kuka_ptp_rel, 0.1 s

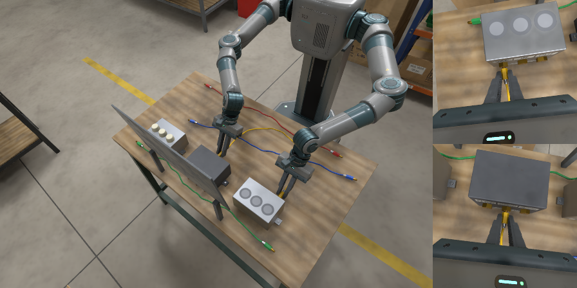R joints 89 2 -91 49 -109 72 50, 863 4 49, 42 0 -91, 0 -100 0, 16. L joints 94 34 -102 62 -94 61 31, 863 324 49, 41 -1 -91, 0 -100 1, 16. Torso joints 648. Base. Camera 1302 514 1041, -37 -46 -81, -66 74 -11

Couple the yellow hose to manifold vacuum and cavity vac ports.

R: PTP_REL {A1 -0.08, A2 -0.65, A3 0.12, A4 -1.62, A5 0.22, A6 -0.26, A7 -0.99}
R: GRIP(0.4)
L: PTP_REL {A1 -0.21, A2 -0.56, A3 0.17, A4 -1.21, A5 0.30, A6 0.02, A7 -0.73}
L: GRIP(0.0)
